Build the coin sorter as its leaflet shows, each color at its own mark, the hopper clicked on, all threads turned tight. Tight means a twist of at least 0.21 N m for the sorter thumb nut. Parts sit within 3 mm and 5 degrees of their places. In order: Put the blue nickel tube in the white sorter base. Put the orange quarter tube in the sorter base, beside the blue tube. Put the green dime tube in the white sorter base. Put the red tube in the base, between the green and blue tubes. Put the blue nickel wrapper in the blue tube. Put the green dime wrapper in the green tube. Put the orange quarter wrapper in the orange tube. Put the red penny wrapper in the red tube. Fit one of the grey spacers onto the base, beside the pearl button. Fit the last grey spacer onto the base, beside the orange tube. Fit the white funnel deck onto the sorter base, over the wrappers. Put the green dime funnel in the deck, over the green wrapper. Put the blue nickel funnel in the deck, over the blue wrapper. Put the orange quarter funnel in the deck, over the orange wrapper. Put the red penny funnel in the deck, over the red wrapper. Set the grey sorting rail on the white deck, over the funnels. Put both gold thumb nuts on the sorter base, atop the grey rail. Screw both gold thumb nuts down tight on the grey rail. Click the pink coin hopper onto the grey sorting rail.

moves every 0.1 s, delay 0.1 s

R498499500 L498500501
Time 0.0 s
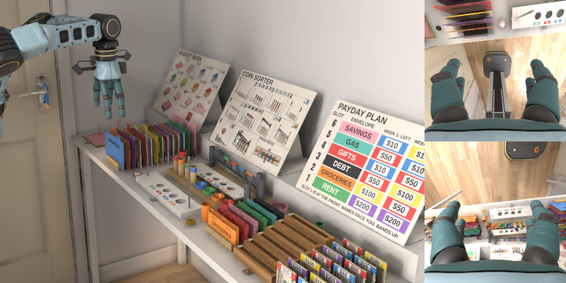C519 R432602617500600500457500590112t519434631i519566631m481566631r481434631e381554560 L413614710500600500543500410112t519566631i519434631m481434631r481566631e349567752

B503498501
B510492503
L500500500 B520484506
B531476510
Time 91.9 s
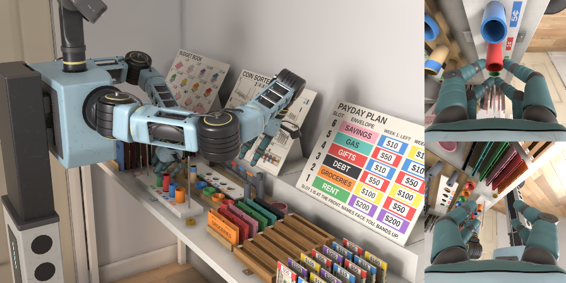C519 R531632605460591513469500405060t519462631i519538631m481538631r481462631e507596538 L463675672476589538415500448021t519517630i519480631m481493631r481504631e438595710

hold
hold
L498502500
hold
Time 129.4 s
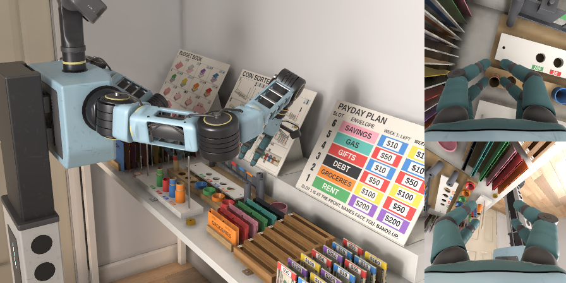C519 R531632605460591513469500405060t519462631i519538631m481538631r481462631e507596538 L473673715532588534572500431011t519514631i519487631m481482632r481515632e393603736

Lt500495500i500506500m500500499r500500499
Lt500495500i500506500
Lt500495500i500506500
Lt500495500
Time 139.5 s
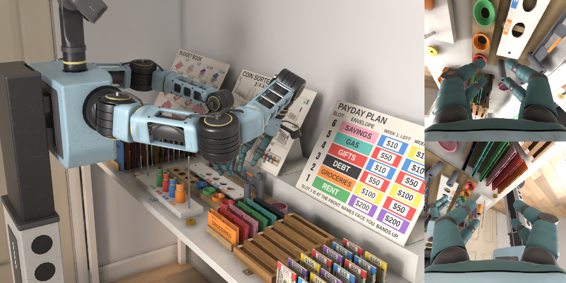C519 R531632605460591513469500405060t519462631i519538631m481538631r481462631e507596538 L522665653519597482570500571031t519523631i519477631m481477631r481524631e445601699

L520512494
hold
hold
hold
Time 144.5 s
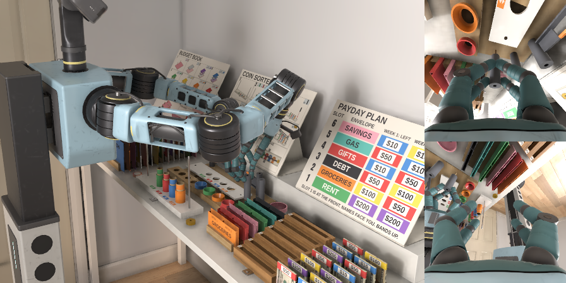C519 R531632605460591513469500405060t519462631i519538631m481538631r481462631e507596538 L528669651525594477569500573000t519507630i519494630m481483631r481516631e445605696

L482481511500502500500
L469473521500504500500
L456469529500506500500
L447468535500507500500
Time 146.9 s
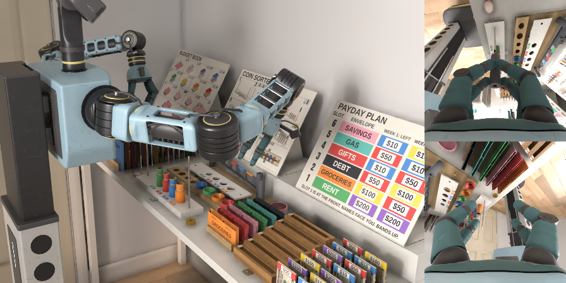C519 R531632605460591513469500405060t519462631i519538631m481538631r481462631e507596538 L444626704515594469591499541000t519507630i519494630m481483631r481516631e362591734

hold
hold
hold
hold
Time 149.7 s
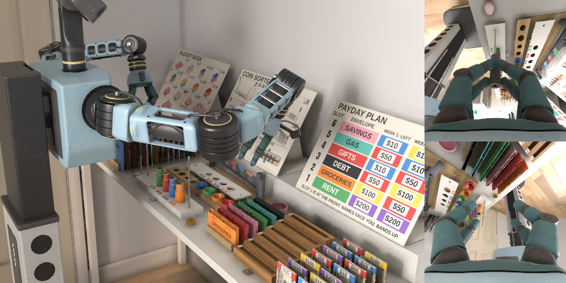C519 R531632605460591513469500405060t519462631i519538631m481538631r481462631e507596538 L444630704514594469591500541000t519507630i519494630m481483631r481516631e362592734

L499509500
L499507499
L499504499
hold
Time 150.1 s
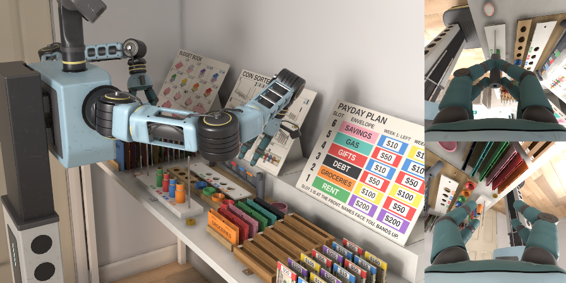C519 R531632605460591513469500405060t519462631i519538631m481538631r481462631e507596538 L444633704514594469591500541000t519507630i519494630m481483631r481516631e362592734

hold
hold
hold
hold
hold
L499499499
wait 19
L499507500499500500500
L500515501
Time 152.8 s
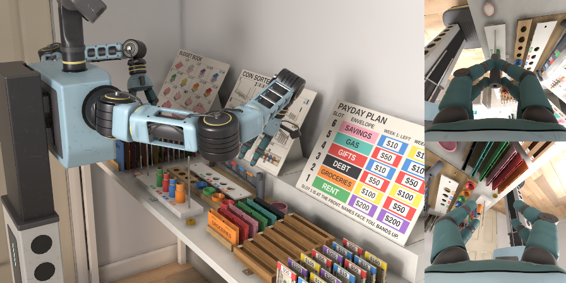C519 R531632605460591513469500405060t519462631i519538631m481538631r481462631e507596538 L444633704514594469591500541000t519507630i519494630m481483631r481516631e361593734

L500526501
L499534500
L499540500
L499542499500500500500
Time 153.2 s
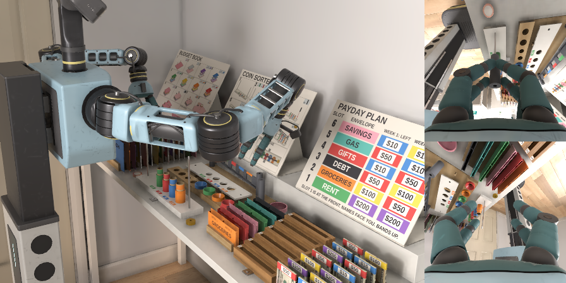C519 R531632605460591513469500405060t519462631i519538631m481538631r481462631e507596538 L444642705514594468591500541000t519507630i519494630m481483631r481516631e361594734

L499543499
L499543500
L499543500
L498543500
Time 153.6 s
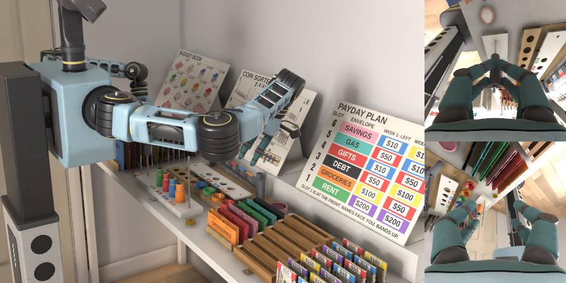C519 R531632605460591513469500405060t519462631i519538631m481538631r481462631e507596538 L445656705514594468591501541000t519507630i519494630m481483631r481516631e362597734

L499542500e506504503
L498541500
L499534500
L498525499
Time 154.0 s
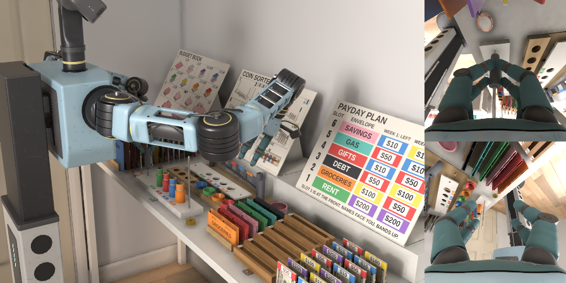C519 R531632605460591513469500405060t519462631i519538631m481538631r481462631e507596538 L444669705514594468591501541000t519507630i519494630m481483631r481516631e363598734

L499515500
hold
hold
hold
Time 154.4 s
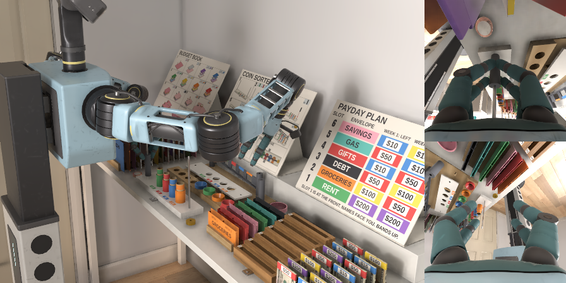C519 R531632605460591513469500405060t519462631i519538631m481538631r481462631e507596538 L444672705514594468591500541000t519507630i519494630m481483631r481516631e364599735

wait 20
Lt500502500i500499500m500503499r500498499
Lt500509501i500491501m500499500r500502500
Lt500513501i500485501m500496500r500505500
Lt500512500m500495500r500505500
Lt500507500i500491500
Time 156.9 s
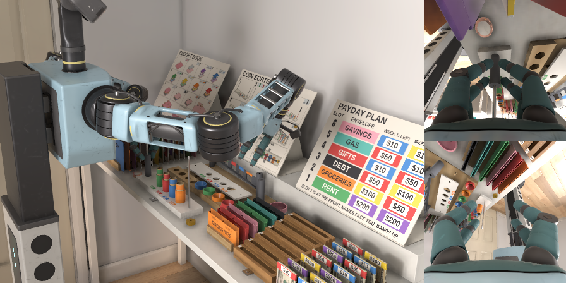C519 R531632605460591513469500405060t519462631i519538631m481538631r481462631e507596538 L444672705514594468591500541017t519517631i519484631m481481631r481519631e364599735

Lm500498500
hold
R499499500t500504500i500495500m500495500r500505500 L499499499
R501499505500503500500t500512500i500488500m500488500r500512500 L499494499
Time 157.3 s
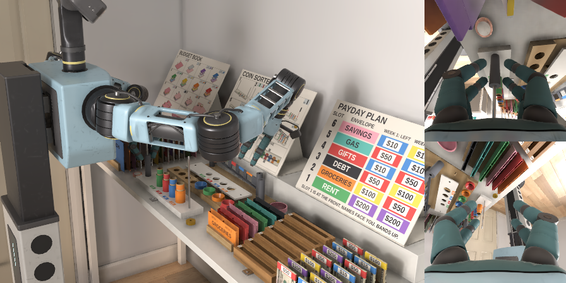C519 R531632605460591513469500405058t519463631i519537631m481537631r481463631e507596538 L444672705514594468591500541028t519522631i519478631m481478631r481522631e364599735

R504500513499507499500t500512500i500488500m500488500r500512500 L499486499
R508510526499514499500t500502500i500498500m500498500r500502500 L500469501500501500500
R512522538498520498500t500505499i500492499m500492499r500508499 L501452504499503500500t500505500i500495500m500495500r500505500
R514534547498525498500t500502500i500498500m500498500r500502500 L503437508499506500500t500516500i500484500m500484500r500516500
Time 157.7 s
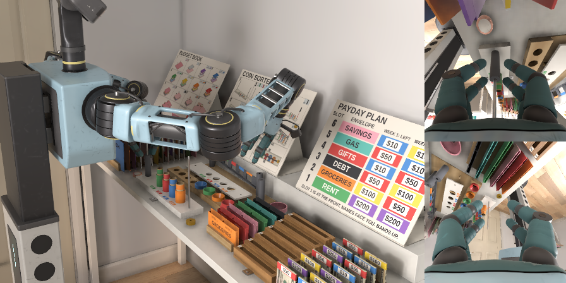C519 R533634611462591516458499409040t519472631i519528631m481528631r481472631e508597542 L445665705514594468591500541030t519523631i519477631m481477631r481523631e363597734

R515540551498527498500t500507498i500491498m500492498r500509498 L505429513498509500500
R516542552498528497500t500502500i500498500m500498500r500502500 L509430523497516500500
R517543552499529497500t500503499i500495499m500495499r500505499e508512531 L514434533496523500500
R516543553499529496500t500500501i500501501m500501501r500499501e507512533 L520443545495532500500
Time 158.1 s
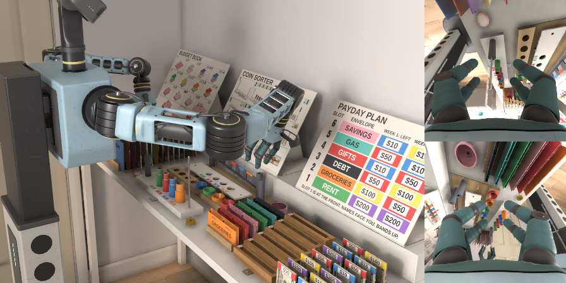C519 R538646627469592523435497424029t519477630i519522630m481522630r481478630e511601551 L447645711510593465596501528058t519537631i519463631m481463631r481537631e365594735

R516543553499529496500e506513536 L524451552494537499500
R516543553499528496500e505513540 L522465547495534499500
R516543550499527496500 L517480536496527499500
R512539539499522496500r500499500 L509490521498517499500
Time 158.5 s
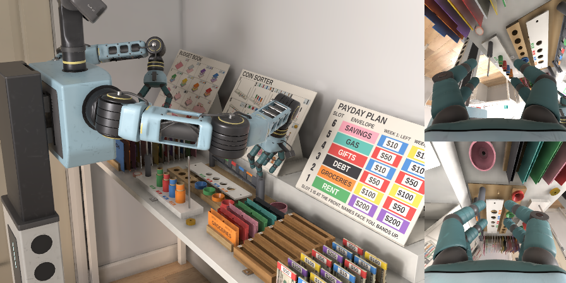C519 R543659644479593529416498446030t519477631i519523631m481523631r481477631e513604563 L453632726497591458600501494059t519538631i519462631m481462631r481537631e379592737

R507532526500515497500 L504496510
R503522513500509497500
L500499500500502500500
hold
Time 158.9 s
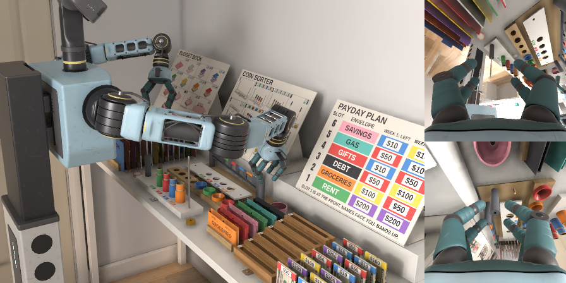C519 R545667650486594531409500458030t519477631i519523631m481523631r481477631e513607568 L454631728494590458599500486059t519538631i519462631m481462631r481537631e382591737

hold
hold
hold
hold
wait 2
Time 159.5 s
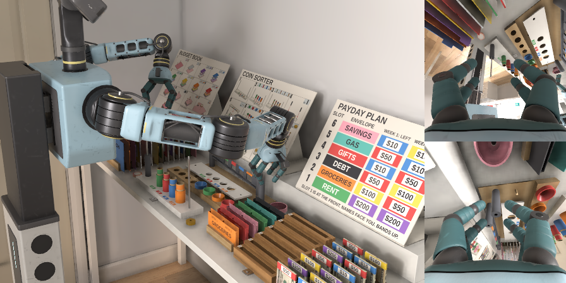C519 R546668650487594531409501459030t519477631i519523631m481523631r481477631e513608568 L454632729494590458599500485059t519538631i519462631m481462631r481537631e383592737

R498499500
hold
hold
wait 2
R498508499
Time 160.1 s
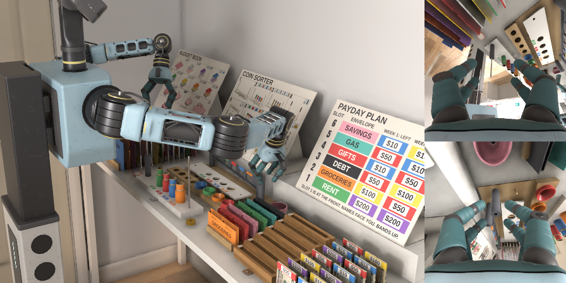C519 R545668651487594531409501459030t519477631i519523631m481523631r481477631e513607568 L454632729494590458599500485059t519538631i519462631m481462631r481537631e383592737

R497516500
R497522500
R498521500t500505500i500495500m500495500r500505500
R499515500501500500500
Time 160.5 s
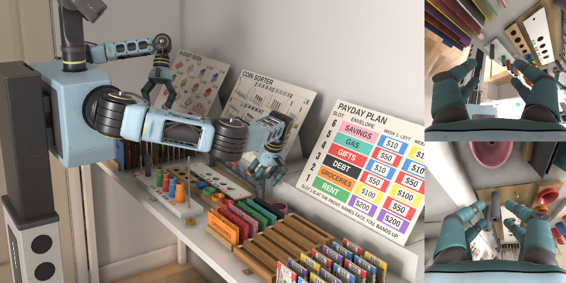C519 R545673651487594531409501459028t519478631i519522631m481522631r481477631e512610569 L454632729494590458599500485059t519538631i519462631m481462631r481537631e383592737

R499509499t500506500i500495500r500505500
Rt500506500i500495500m500495500r500505500
Rt500506500i500495500r500505500
Rt500506500i500495500m500495500r500502500
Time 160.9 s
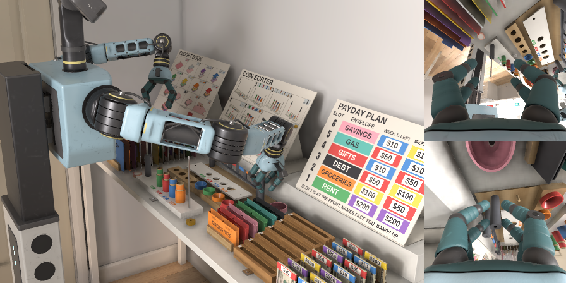C519 R545676651486594531409501459016t519485631i519517631m481518631r481482631e512611569 L454632729494590458599500485059t519538631i519462631m481462631r481537631e383592737

Rt500506500i500495500m500501500r500499500
Rt500506500i500495500
Rt500506500i500495500
Rt500505500i500495500
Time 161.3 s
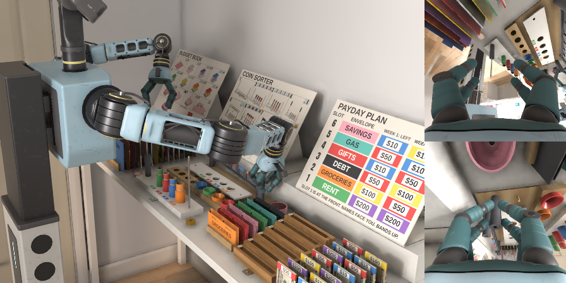C519 R545676651486594532409501459001t519493631i519510631m481518631r481481631e512611569 L454632729494590458599500485059t519538631i519462631m481462631r481537631e383592737

Ri500495500
Rt500502499i500498499m500497499r500503499
R499498499t500505498i500494497m500493498r500507498
R499491499
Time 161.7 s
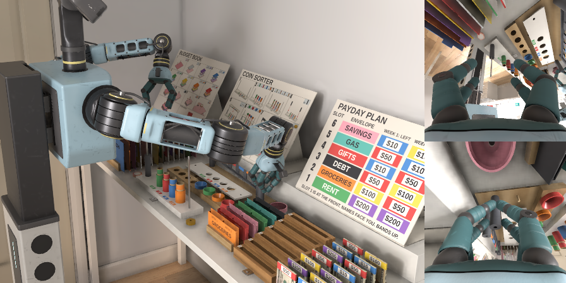C519 R545676651486594532409501459000t519495631i519508631m481517631r481483631e512611569 L454632729494590458599500485059t519538631i519462631m481462631r481537631e383592737

R499484499t500504498
R499480499
R499481499
R499486499
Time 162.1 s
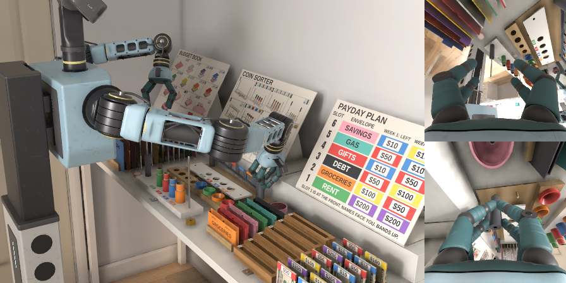C519 R545671651487594532409501459000t519496631i519508631m481517631r481483631e512609568 L454632729494590458599500485059t519538631i519462631m481462631r481537631e383592737

Rt500503499i500495498
hold
hold
Ri500496498
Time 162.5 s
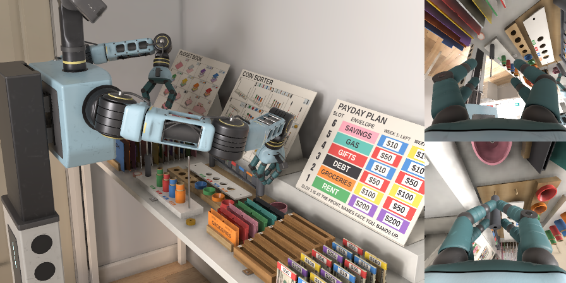C519 R545669651486594532409501459000t519496631i519508631m481517631r481483631e513608568 L454632729494590458599500485059t519538631i519462631m481462631r481537631e383592737

hold
R498498498
R492488496t500502499
R484477494500499500500
R469466490500498500500t500502498
R457459486500497500500
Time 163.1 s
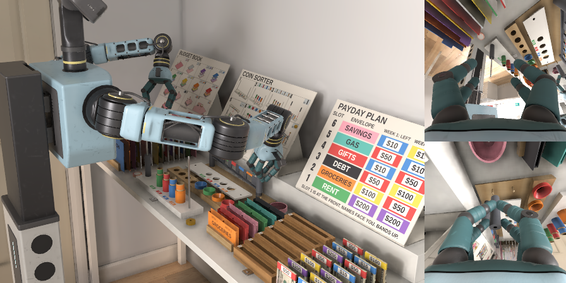C519 R541664650487594531409501458000t519496631i519508631m481517631r481483631e513606564 L454632729494590458599500485059t519538631i519462631m481462631r481537631e383592737

R448455483500496501500
R444453481500496501500
R443453480500496501500
R442453480499496501500
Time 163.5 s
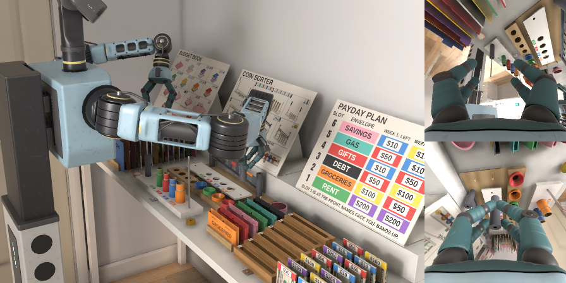C519 R525650645486594531411502455000t519495630i519508631m481517631r481483631e512601553 L454632728494590458599500485059t519538631i519462631m481462631r481537631e383592737

R442453480499496501500
R442453480499495501500t500502499
R442453481499495502500i500497498
R442453481500495502500e496481487 Le503500500
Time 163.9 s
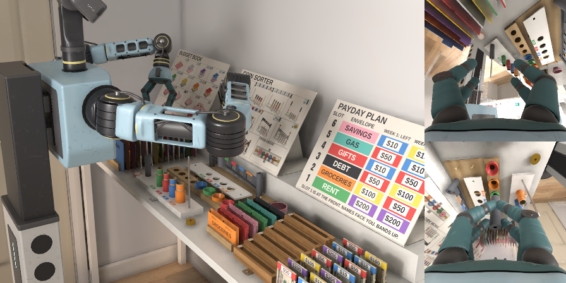C519 R508636639485594530413502452000t519495630i519508630m481517631r481483631e510597546 L454632729493590458599500485059t519538631i519462631m481462631r481537631e383592737

R441454481500495502500
R443459481500496501500
R457478485
R473499490499498501500
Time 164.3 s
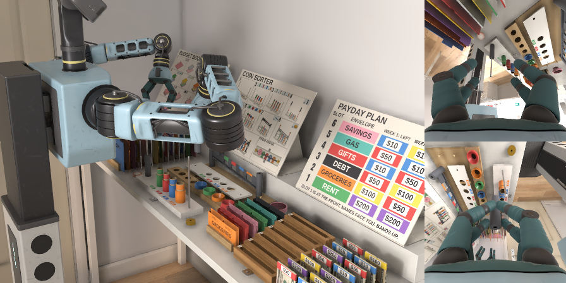C519 R491624633483594530414501448000t519495630i519508630m481517631r481483631e509591543 L454632728494590458599500485059t519538631i519462631m481462631r481537631e383592737

R487509495
hold
hold
hold
